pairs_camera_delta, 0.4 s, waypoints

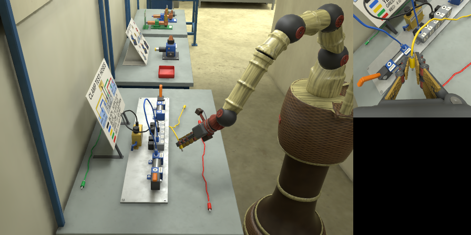R 23 116 1446, -64 43 64, 64 -16 75, 14. Base. Camera 1880, 3 -84 -54

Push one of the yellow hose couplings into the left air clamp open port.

position x=-30 y=+18 z=-39 rotation rx=+13.0 ry=-25.8 rz=+0.1 grip=-14 | base forward=+0 left=+0 turn_left=+0.0
